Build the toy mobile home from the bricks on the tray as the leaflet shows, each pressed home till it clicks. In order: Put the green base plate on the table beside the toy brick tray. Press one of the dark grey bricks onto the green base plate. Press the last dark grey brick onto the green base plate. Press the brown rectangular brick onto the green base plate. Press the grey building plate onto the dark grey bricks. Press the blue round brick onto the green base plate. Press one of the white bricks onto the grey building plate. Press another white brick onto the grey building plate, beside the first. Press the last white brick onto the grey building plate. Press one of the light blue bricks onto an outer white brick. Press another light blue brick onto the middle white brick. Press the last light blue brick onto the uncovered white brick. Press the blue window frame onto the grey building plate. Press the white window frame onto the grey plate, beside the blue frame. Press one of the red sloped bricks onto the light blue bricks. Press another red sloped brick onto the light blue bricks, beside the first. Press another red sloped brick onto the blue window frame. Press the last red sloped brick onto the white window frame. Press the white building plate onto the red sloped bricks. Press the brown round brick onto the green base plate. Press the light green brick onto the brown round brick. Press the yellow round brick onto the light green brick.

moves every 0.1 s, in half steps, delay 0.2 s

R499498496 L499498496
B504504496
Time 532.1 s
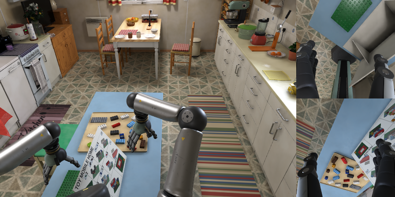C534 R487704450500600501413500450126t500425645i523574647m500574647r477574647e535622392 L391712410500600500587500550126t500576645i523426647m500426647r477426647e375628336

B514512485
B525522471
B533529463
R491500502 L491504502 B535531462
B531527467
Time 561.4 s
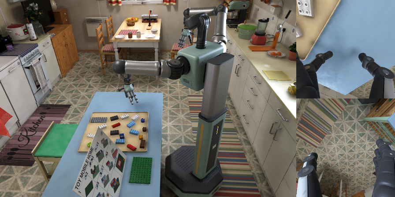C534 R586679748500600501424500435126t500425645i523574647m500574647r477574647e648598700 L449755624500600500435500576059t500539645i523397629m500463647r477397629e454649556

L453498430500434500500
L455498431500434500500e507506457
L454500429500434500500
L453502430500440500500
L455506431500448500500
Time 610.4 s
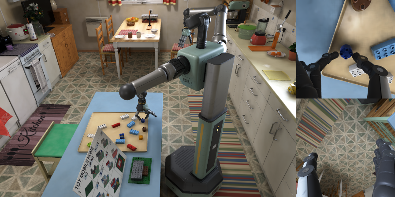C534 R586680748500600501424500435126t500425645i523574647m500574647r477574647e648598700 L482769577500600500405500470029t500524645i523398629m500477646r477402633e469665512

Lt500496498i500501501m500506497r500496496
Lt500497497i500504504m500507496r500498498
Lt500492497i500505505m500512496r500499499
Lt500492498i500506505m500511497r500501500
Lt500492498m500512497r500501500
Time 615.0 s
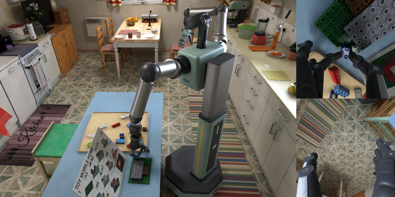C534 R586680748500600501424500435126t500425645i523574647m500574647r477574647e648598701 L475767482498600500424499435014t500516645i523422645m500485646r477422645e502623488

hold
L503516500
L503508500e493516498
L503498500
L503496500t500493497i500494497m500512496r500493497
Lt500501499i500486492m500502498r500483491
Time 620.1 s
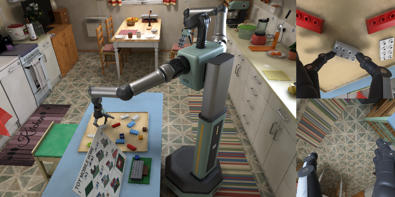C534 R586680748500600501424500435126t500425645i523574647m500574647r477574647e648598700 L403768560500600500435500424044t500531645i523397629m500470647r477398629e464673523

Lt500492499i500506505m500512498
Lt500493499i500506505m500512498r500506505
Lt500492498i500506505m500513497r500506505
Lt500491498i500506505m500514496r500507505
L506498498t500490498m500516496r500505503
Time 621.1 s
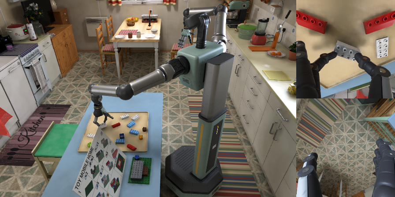C534 R585680748500600501424501435126t500425645i523574647m500574647r477574647e648598700 L405763559500600501435500424040t500529645i523410639m500472646r477411640e465670521

L600478423500516500500i500505503r500505502e540400441
L603488421502518499500i500505503r500505502e546404451
L600490423502518499500i500505503m500516496r500504502e546420464
L602492422502518499500
L602494422502518499500
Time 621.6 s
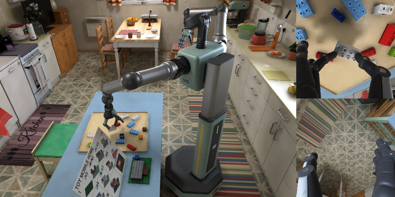C534 R586679748500600501424500435126t500425645i523574647m500574647r477574647e648598700 L429756540500600499427499432040t500529644i523415642m500472646r477420644e477642502

L603494421500518500500
L603492421500520500500
L601492418500520500500
L594494416500518500500e541466491
L584494403500518500500e538474490
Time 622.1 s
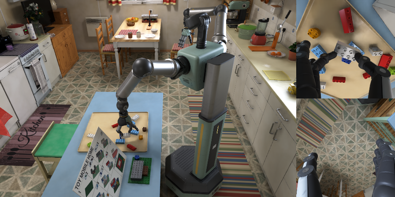C534 R586680748500600501424500435126t500425645i523574647m500574647r477574647e648598700 L456754519500600500416499446040t500529644i523418644m500472647r477422645e493619496

L569494394500518500500e531480494
L549492385499518498500e519488498
L534492379499518498500
L519494375500518500500
L508494374500518500500
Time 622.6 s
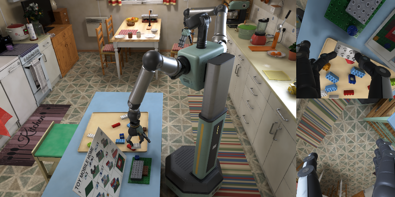C534 R586680748500600501424500435126t500425645i523574647m500574647r477574647e648598701 L475752490500600499408500461040t500529644i523418644m500472647r477422645e506609494

L502496376500518500500
L501498379500516500500
L503504391
L502512412498502501500
L502522445
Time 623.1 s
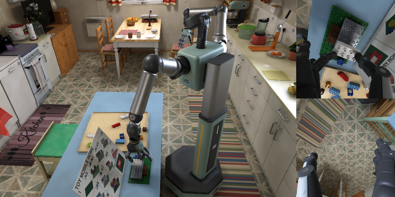C534 R586680748500600501424500435126t500425645i523574647m500574647r477574647e648598701 L476750456500600500403500476040t500529644i523418644m500472647r477422645e506612491

L504528469
L503518488
L503506498
hold
hold
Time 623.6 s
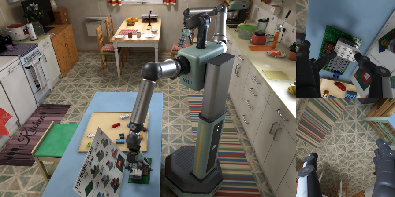C534 R586680748500600501424500435126t500425645i523574647m500574647r477574647e648598701 L476755445500600500403500476040t500529644i523418644m500472647r477422645e504621488

L503506500500498500500
L502514499
L502516499500498500500
L503514500
L503514500
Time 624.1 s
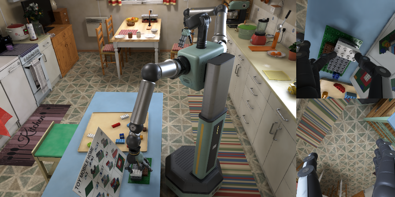C534 R586680748500600501424500435126t500425645i523574647m500574647r477574647e648598701 L476757445500600499403500475040t500529644i523418644m500472647r477422645e504622487

L503514500e489524496
hold
L504502499
hold
hold
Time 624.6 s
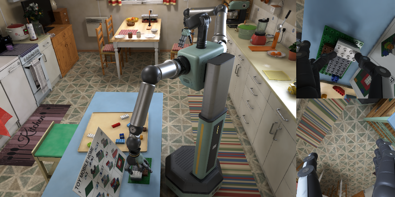C534 R586680748500600501424500435126t500425645i523574647m500574647r477574647e648598701 L476760445500600499403500475040t500530644i523418644m500472647r477422645e504625486

L503510500
L503518500
L504526502
L502534503
hold
L501528502
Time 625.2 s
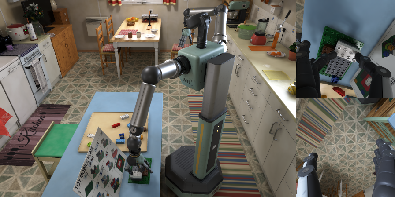C534 R586680749500600500424500435126t500425645i523574647m500574647r477574647e648598701 L476761445500600499403499474040t500530644i523418644m500473646r477422645e503626486

hold
hold
L501512502
L500498500m500514498
L500496500502500499500t500493499i500495497m500509499r500494497
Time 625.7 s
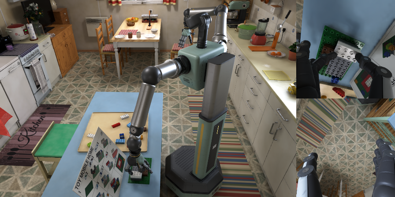C534 R586680749500600501424500435126t500425645i523574647m500574647r477574647e648598700 L476761445500600499403500474040t500531644i523418644m500473645r477422645e503627486

L504496502t500501500i500486491m500500501r500485491
Lt500506501i500485490m500494501r500481489
Lt500507501i500488492m500492501r500484489
Li500491492m500493500r500488491
Li500493494r500494495
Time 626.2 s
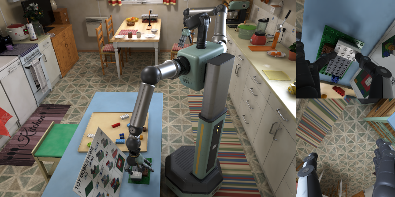C534 R586679748500600501424500435126t500425645i523574647m500574647r477574647e648598700 L476761445501600500403501474044t500532644i523406636m500470647r477407637e503626486

Lr500493494
L502498499r500496496
L502478503r500498498
L502458516
L503452549r500499499
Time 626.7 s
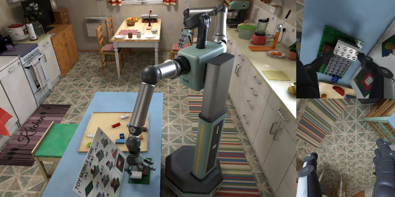C534 R586679748500600501424501435126t500425645i523574647m500574647r477574647e648598701 L475760446501600500403501474054t500536645i523397629m500465647r477398630e503625486

L500458587500498500500t500502500m500498500
L495476613500494500500t500503500m500497500
L494492627500490500500e495476517
L495502629502490499500
L494504632503490500500
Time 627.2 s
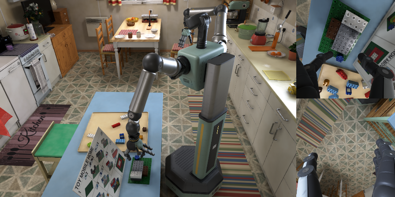C534 R586680748500600501424500435126t500425645i523574647m500574647r477574647e648598701 L474750467501600499404500471057t500538645i523397629m500464647r477398629e506611492

L495504629503490500500
L494502632502490499500
L494502632500490500500
L494504632501490502500
L496504631503490500500
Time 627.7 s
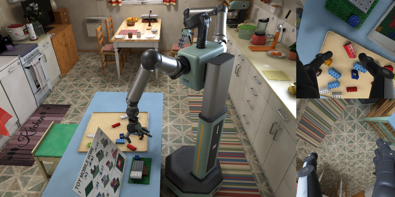C534 R586680748500600501424501435126t500425645i523574647m500574647r477574647e648598701 L472751503501600500408501462059t500539645i523397629m500463647r477397629e504608495

L495502629502490499500
L495502629500490500500
L496504633500490500500e424588514
L494504632500490500500e423604515
L493504633501490502500
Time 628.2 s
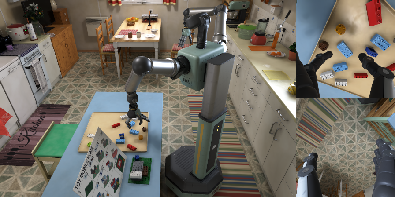C534 R586680748500600501424501435126t500425645i523574647m500574647r477574647e648598700 L469752544501600500412501452059t500539645i523397629m500462647r477397629e489622498

L496504633500490500500
L496506628500490500500
L494512612
L498518591500498500500
L502526560
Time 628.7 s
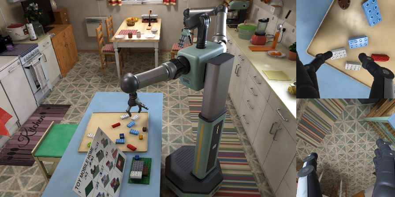C534 R586680748500600501424501435126t500425645i523574647m500574647r477574647e648598700 L467753576500600501416501446059t500539645i523397629m500462647r477397629e473649506

L502530529
L504520512
L504508502
hold
hold
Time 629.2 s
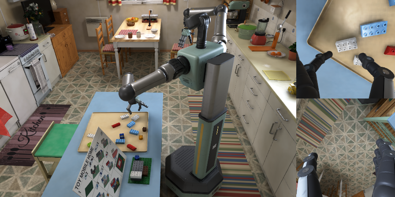C534 R586680748500600501424500435126t500425645i523574647m500574647r477574647e648598700 L466759587501600501416501445059t500539645i523397629m500462647r477397629e467670517

hold
hold
L503514498
L503530498498500501500
L503538498
L504534499498500501500
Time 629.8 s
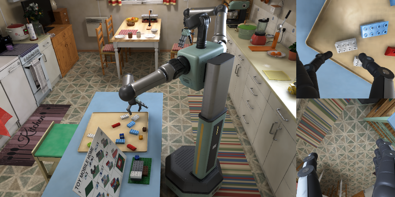C534 R586680748500600501424500435126t500425645i523574647m500574647r477574647e648598700 L466761587500600501416501445059t500539645i523397629m500462647r477397629e467670517

L504526499
L504518499
hold
L503502500
L503500500
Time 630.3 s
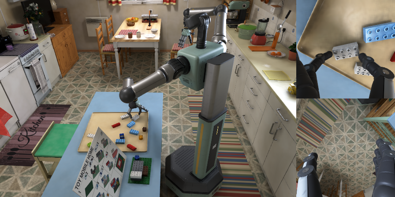C534 R586680748500600501424500435126t500425645i523574647m500574647r477574647e648598700 L466769587500600500416500445059t500539645i523397629m500462647r477397629e467674518

Lt500496500m500503500
Lt500493500m500507500
Lt500490500m500510500
hold
Lt500496499i500501501m500506499r500501501
Lt500493499i500505504m500511498r500505504
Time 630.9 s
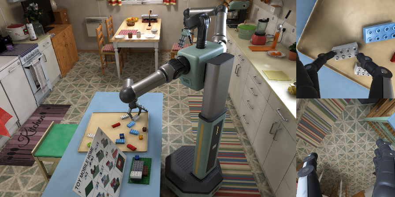C534 R586680748500600501424500435126t500425645i523574647m500574647r477574647e648598700 L466769587500600500416500445048t500534645i523397629m500468647r477397629e467674518

Lt500492498i500506505m500512497r500506505
Lt500492498i500506505m500512497r500506505
Lt500492498i500506505m500512497r500506505
Lt500491498i500506505m500513497r500506505
Li500507505m500515496r500507505
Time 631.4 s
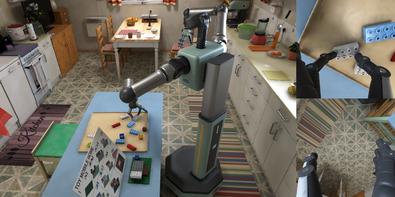C534 R586680748500600501424500435126t500425645i523574647m500574647r477574647e648598700 L466769587500600500416500445040t500530645i523403634m500472646r477403634e467674518

L503490498t500490498m500516496r500507504
L505468493t500489497i500503502m500517495r500505503
L510452474i500504502r500506504
L518448442500498500500i500505503r500507504
L523456410500492500500m500516496
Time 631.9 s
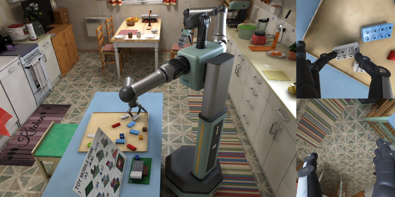C534 R585680748500600501424501435126t500425645i523574647m500574647r477574647e648598700 L466764586500600500416500445040t500530645i523410639m500472646r477412640e467672517

L527470392500486500500t500490498i500505503r500503501
L529482382500482500500r500503501e551358452
L530488380502482499500e560374466
L528490381502482499500r500504502e563394476
L530490380500482500500e560412483
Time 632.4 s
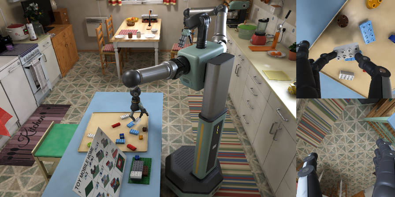C534 R586679748500600501424500435126t500425645i523574647m500574647r477574647e648598700 L473755559499600499423499436040t500530645i523417643m500473646r477419644e477639503

L528490381500482500500e558428487
L527490376502482499500
L523492377502482499500
L517492377500482500500
L510490374500482500500
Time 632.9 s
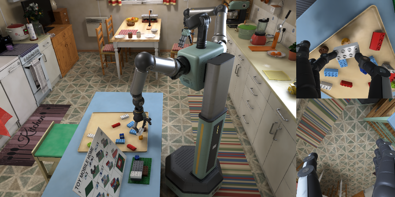C534 R586680748500600501424500435126t500425645i523574647m500574647r477574647e648598700 L479752526500600500435500424040t500530645i523417643m500473646r477422645e496612498

L502490376500482500500
L493490378500482500500
L485492382499482498500
L481492380497482500500e498522484
L479494379498482501500
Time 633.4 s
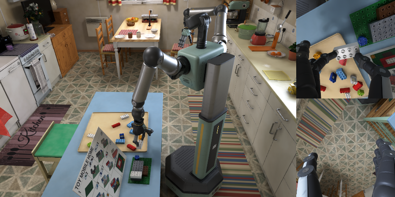C534 R586680748500600501424500435126t500425645i523574647m500574647r477574647e648598700 L479749492500600500450500414040t500530645i523417643m500473646r477423645e507605496

L478498388500486500500
L481506405
L487516432498498501500
L493526462
L501524482
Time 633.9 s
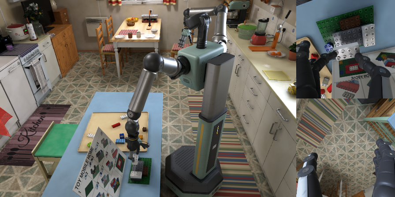C534 R586679748500600501424500435126t500425645i523574647m500574647r477574647e648598701 L473749462501600500460501408040t500530645i523417643m500473646r477423645e507610492

hold
hold
hold
L502506499499502498500
L502514499
